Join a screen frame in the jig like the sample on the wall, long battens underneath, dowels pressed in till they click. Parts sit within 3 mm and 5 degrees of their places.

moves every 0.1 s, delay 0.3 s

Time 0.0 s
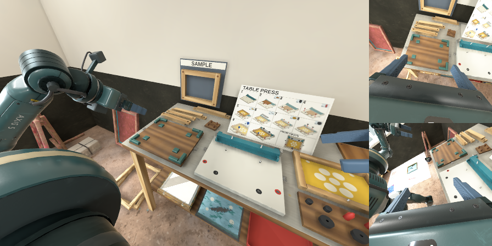C534 R573556295422549539554522581110e618579219 L453556348531566569587509452110e383569286 E533534

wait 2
R502503501499501498500
R506507502497503496500e505492495
R510511502495505493500e509485490
R515515502494507491500e510480487
R522519502492509488500e511477483
R530523500491512487500e512473478
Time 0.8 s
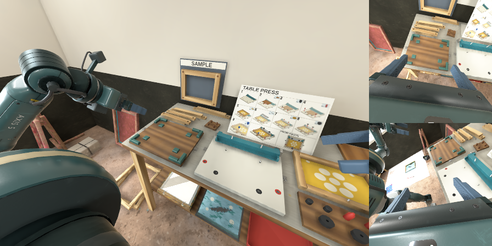C534 R575558296425553539557522579110e619577218 L453556348531566569587509452110e383569286 E533534

R539525497490515486500e511473475
R547526491490516486500e509472471
R554527486490518486500e507470467
R559527479490520486500e504472464
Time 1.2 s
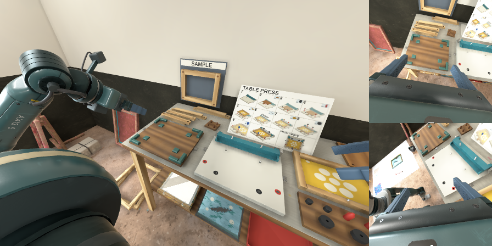C534 R585567296442570542571520567110e624568211 L453556348531566569587509452110e383569286 E533534

R562526473490520487500e501476461
R561524467491520489500e498479462 Le500500501
R558523463492520492500e496483462 Le500500502
R553521460493519493500e494489463
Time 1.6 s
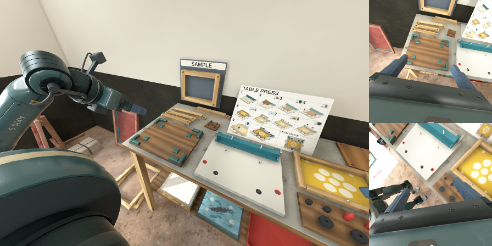C534 R608579289469585542590511543110e627557197 L453557348531566569587509452110e383569286 E533534

R545519460494517495500e492491467 Le500498500
R537517463495515496500e491494472
R529514469497512497500e492498478
R521511476498509498500e494500483
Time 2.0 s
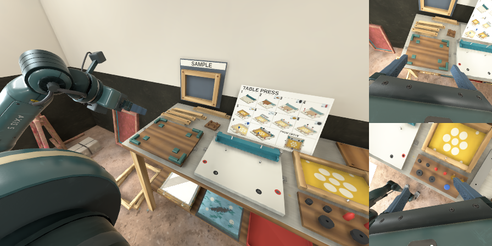C534 R632588273491592538599504515110e625550181 L453557348531566569587509452110e382569286 E533534

R513508483498506499500e496501489
R506505491e497500495
Re499499499
hold
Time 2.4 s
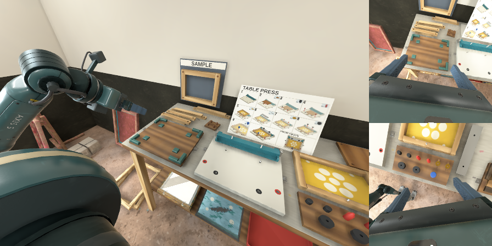C534 R643593261500594534600500499110e622548171 L453556348531566569587509452110e382568286 E533534

hold
hold
E494501
E476503
E446506
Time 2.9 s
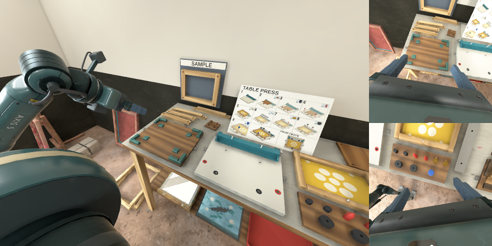C534 R644594260501594533600500498110e622548170 L453556348531566569587509452110e382568286 E533534

E412509
E382512
E360514
E350516
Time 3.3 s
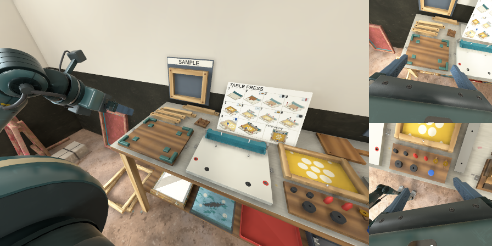C535 R638593278496594533599500510110e628547186 L438556341522566572593509463110e376568271 E526535

E350516
E362514
E385512
E417508
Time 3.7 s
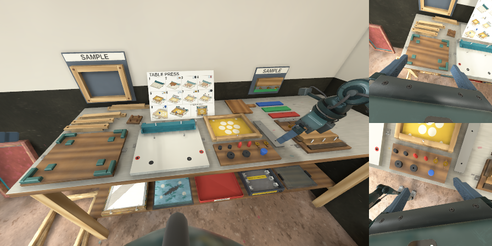C539 R586592346479594526577500563110e628546263 L384555289479566572597509520110e371566196 E493538

hold
hold
hold
hold
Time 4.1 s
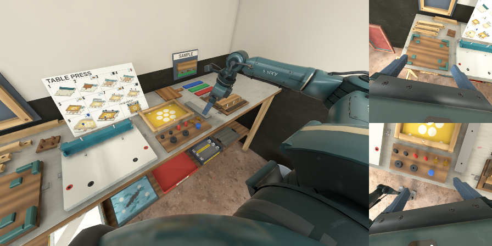C541 R521591373469594513540500592110e596545319 L368553230448566555577509563110e399565141 E465541

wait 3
B500500501
B502500506
B505501514
B509502523
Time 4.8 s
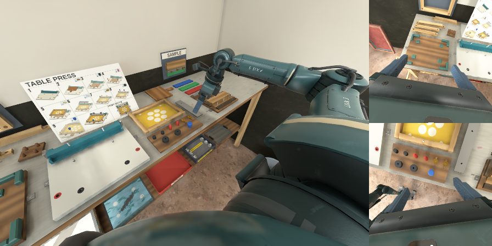C542 R515591374469594512536500593110e592545323 L368553224446566552574509566110e402565137 E463541

B512503532
B515503541
B518504549
B520504556
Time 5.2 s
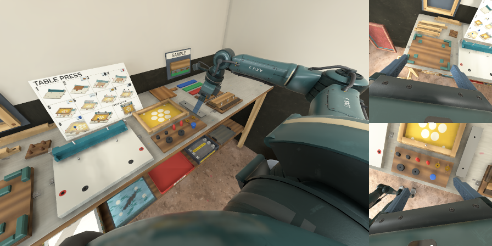C542 R515591374469594512536500593110e592545323 L368553224445566552574509566110e402565137 E463541

B522505563
B524506569
B526507573
B528507577
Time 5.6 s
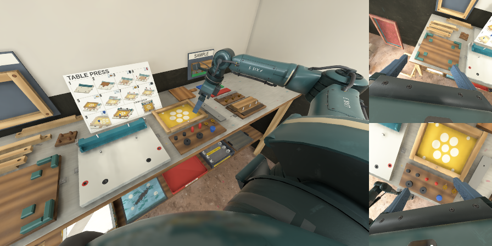C542 R515591374469594512536500593110e592545323 L368553224446566552574509566110e402565136 E463541

B529507580
B529507583
B530508585
B530508584
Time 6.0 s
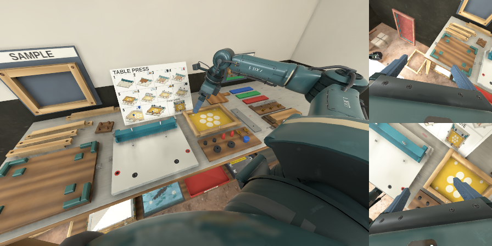C542 R515591374469594512536500593110e592545323 L368553224446566552575509566110e403565136 E463541

B530508583
B529507580
B528507578
B526507574
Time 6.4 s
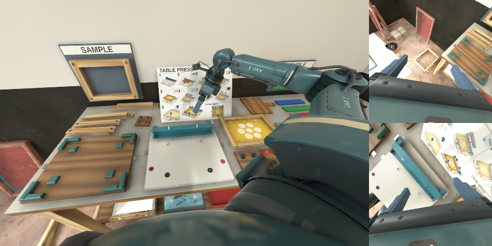C542 R515591374469594512536500593110e592545323 L368553224446566552575509566110e402565136 E463541

B524506569
B523505564
B520504557
B518504550
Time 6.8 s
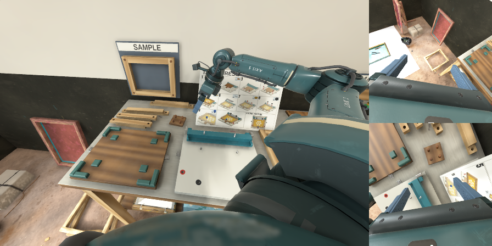C542 R515591374469594512536500593110e592545323 L368553224446566552575509566110e403565136 E463541

B515504542
B512503534
B509502525
B506501516
